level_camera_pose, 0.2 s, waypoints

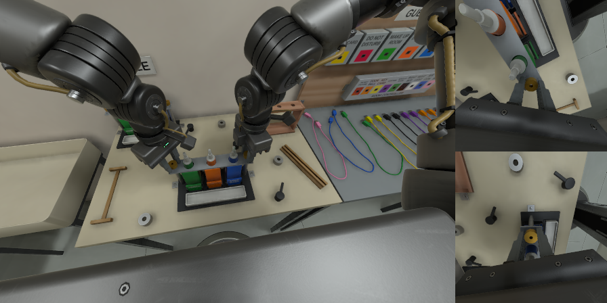R 60 376 261, 0 100 0, 36 0 -93, 24. L -159 376 226, 0 100 0, -54 0 -84, 25. Base. Camera 1315, 0 81 58, 100 0 0
R515594315500600500536500407024 L460594307500600500446500416025 B500500500

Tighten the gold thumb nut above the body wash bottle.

R515594315500600500482500402022 L460594307500600500410500457022
